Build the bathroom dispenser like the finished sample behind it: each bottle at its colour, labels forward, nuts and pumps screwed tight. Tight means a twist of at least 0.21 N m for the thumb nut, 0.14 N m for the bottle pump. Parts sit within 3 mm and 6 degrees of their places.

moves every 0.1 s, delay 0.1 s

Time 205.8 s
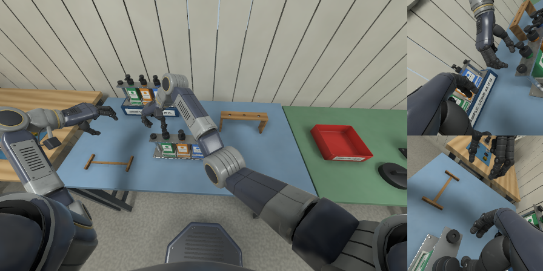C553 R451622357501600500402501517042t517520624i523577625m507578625r490540566l479539559e516594294 L404610347510594533434531431070t515496624i524411626m506411625r490460566l479461560e407618263

R518500482500494500500t498496500
R511500477500494500500t499495501
R503500475500494499500t500496501
R495500476499494499500t502496501
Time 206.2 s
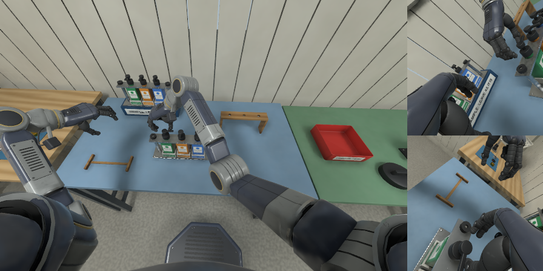C553 R458622351499600501400499509044t513518624i523577625m507578625r490540566l479539559e519602291 L404609347510594533434531431070t515496624i524411626m506411625r490460566l479461560e407618263

R496500487499495500500
R505501506t503499500
R510505514t503501500
R507512509t501502500
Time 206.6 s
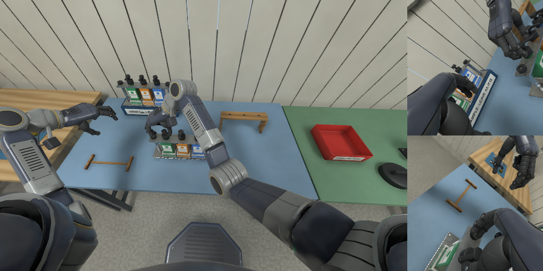C553 R458623348500600500400500502048t514514625i523577625m507578625r490540566l479539559e520602291 L404609347510594533435531431070t515496624i524411626m506411625r490460566l479461560e407618263

R503514502
R501512499
R501507498
R501502498
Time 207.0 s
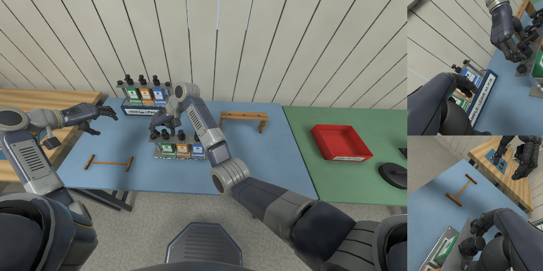C553 R459629349500600500400500502046t515516625i523577625m507578625r490540566l479539559e520604290 L404609347510594533434531431070t515496624i524411626m506411625r490460566l479461560e407618263

hold
hold
Rt500509499i500492500m500492500
Rt500512499i500489500m500488500
Rt500512500i500488500m500488500
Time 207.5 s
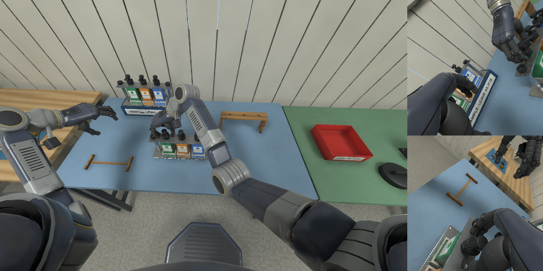C553 R459629349500600500400500502033t515523624i523571625m507571625r490540566l479539559e520604290 L404609347510594533434531431070t515496624i524411626m506411625r490460566l479461560e407618263

Rt500510500i500489500m500488500
Rt500503499i500499500m499498499
R501500499t501517495i499495498m499494497r500500497l500500498
Rt503529489i498490496m499489494
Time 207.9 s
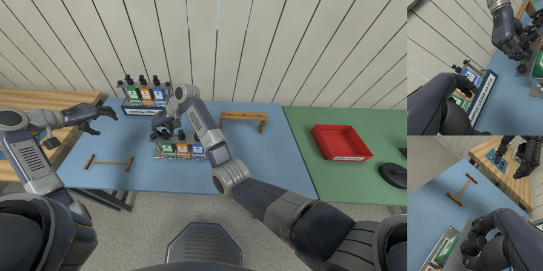C553 R459629349500600500400500502027t515524625i524566626m506566626r490540566l479539559e520604290 L404609347510594533434531431070t515496624i524411626m506411625r490460566l479461560e407618263

Rt503531488i498487495m499486493r500500497l500500497
Rt503532488i498484495m499483493r500500497
Rt503530488i498483495r500500497l501501498
R500499499501506500500t502523492i499487496m500486495r500500497l501501498
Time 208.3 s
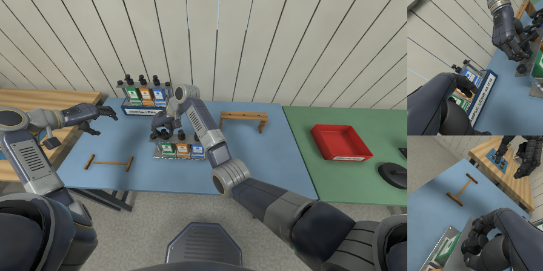C553 R459629349500600500400500502024t516527624i523566625m505566625r490540562l479539556e520604290 L404609347510594533434531431070t515496624i524411626m506411625r490460566l479461560e407618263

R501499499500515500500t501522493i499489497m500488496r500500497l501501498
R501499499500521500500l500500498
R501499499500522500500r500501497l500500498
R500499499500523500500
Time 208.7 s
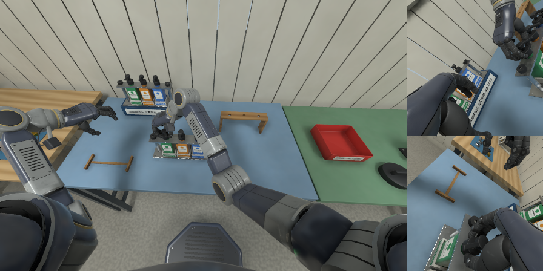C553 R459629349500600500405500530025t514526624i524565625m506566626r491540559l479540553e521609285 L404609347510594533434531431070t515496624i524411626m506411625r490460566l479461560e407618263

R500499499500523500500
R501499499501523500500t505525492m500487495r499501499l500501499
R501499500501523500500t506528490i498489496m500485494e495506487
R501499500500523500500t508531489i498487496m499483493r499501499
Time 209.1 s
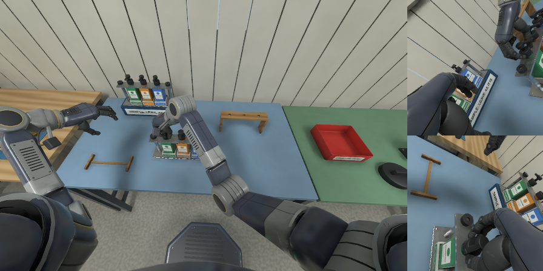C553 R459630349500600500421500561024t512526624i524564625m507567626r490541557l479541552e520613279 L404609347510594533434531431070t515496624i524411626m506411625r490460566l479461560e407618263

R501499499500523500500t508532488r500501499l500501499
R502499499500522500500t510532488
R502499500500522500500r500501499
R502499500500520500500
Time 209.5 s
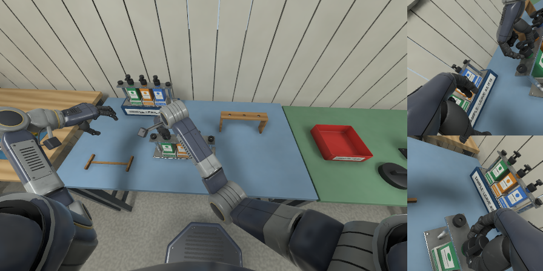C553 R459630349500600500446500584023t510527624i525563625m506566626r490542556l478542551e518615275 L404610347510594533435531431070t515496624i524411626m506411625r490460566l479461560e407618263

R501499499500518500500t512532488i496487496
R501499499500513499500
R502499500500507499500t515531488i496487495m500482492
hold
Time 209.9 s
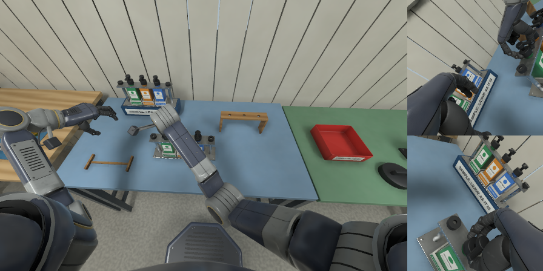C553 R459630349500600500461500592022t507528623i524563625m506567626r490543556l478542551e517614274 L404610347510594533435531431070t515496624i524411626m506411625r490460566l479461560e407619263

R502499499500501500500t518532487
hold
R502499499t510517496i498493498m499491497
Rt499500500i500499500m500499500
R502500499t499498500i500501500m500501500
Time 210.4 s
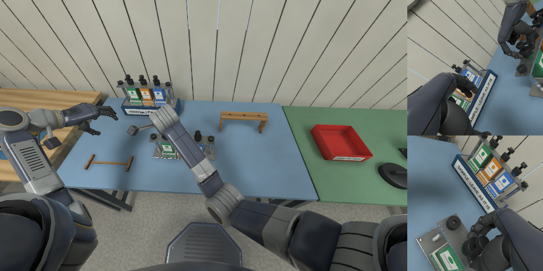C553 R458630349500600500462500592023t508528623i525563625m507567626r490543556l478542551e516614274 L404610347510594533434531431070t515496624i524411626m506411625r490460566l479461560e407619263

Rt500497500i500503500m500502500
Rt501497500i500504500m500503500
Rt503493500i500508500m500507499r500499502l500499501
R501492499t505486500i499517500m500514499r500497503l501497503
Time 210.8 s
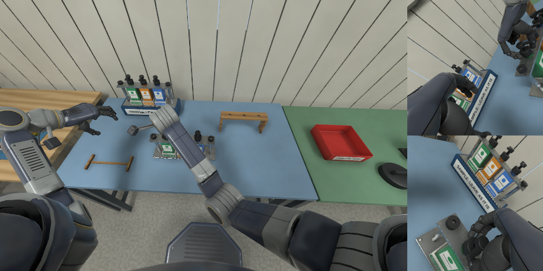C553 R459630349500600500463500593029t507524624i525567625m506569626r490543556l478542551e516614274 L404610347510594533434531431070t515496624i524411626m506411625r490460566l479461560e407619263

R500478499t506480500i499523500m500521499r500498506l500499504
R505467497502500502500t505478500i499522500m500522500r500499504l500499503
R515463495506500505500i499515500m500514500r500500503l500499506
R526467493510500507500t502492500r500500502
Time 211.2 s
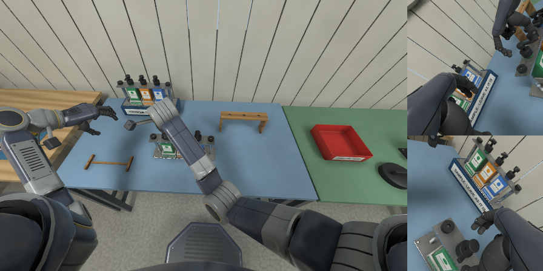C553 R459621349499600501463498593071t513505624i524590625m507590625r490540561l478540554e515612276 L404610347510594533434531431070t515496624i524411626m506411625r490460566l479461560e407619263

R533474492513500509500r500500502
R539479490513501509500r500500502
R545481489512502508500r500500502
R548482490509502505500r500500502
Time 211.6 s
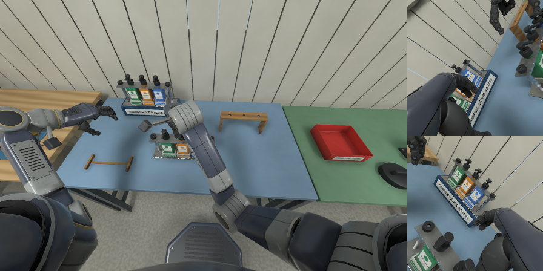C553 R472609347486597519465477591085t515496624i524597625m507596625r490540563l478539559e523620270 L404610347510594533434531431070t515496624i524411626m506411625r490460566l479461560e407618263

R550483491506502502500r500500502l501500500
R550486490503502500500
R551489490501502498500e508504499
R551492490501502497500
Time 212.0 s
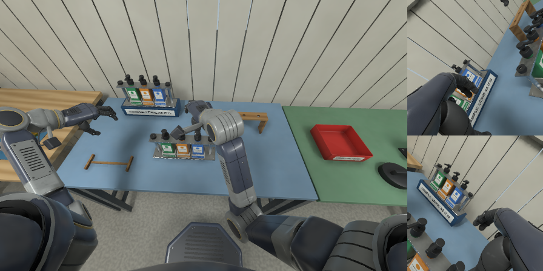C553 R494602343483594530469466589085t515496624i524597625m507596625r490540566l479539559e532626266 L404610347510594533434531431070t515496624i524411626m506411625r490460566l479461560e407618263

R550496490501502496500
R545500492500502497500
R535503494500502498500
R522503495500501498500
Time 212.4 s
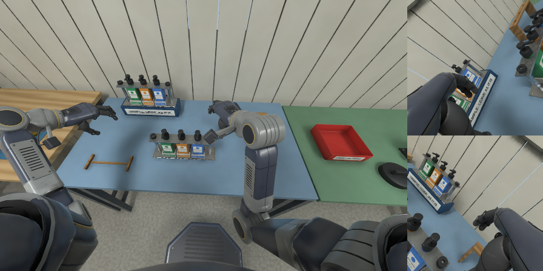C553 R515599339488594532471465589085t515496624i524597625m507596625r490540566l479539559e537628264 L404609347510594533434531431070t515496624i524411626m506411625r490460566l479461560e406618264

R509502497
hold
hold
R501499499
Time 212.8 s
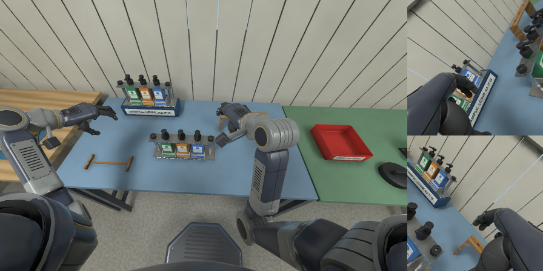C553 R520600338489594532471466589085t515496624i524597625m507596625r490540566l479539559e539629263 L404609347510594533434531431070t515496624i524411626m506411625r490460566l479461560e406618264

hold
hold
hold
hold
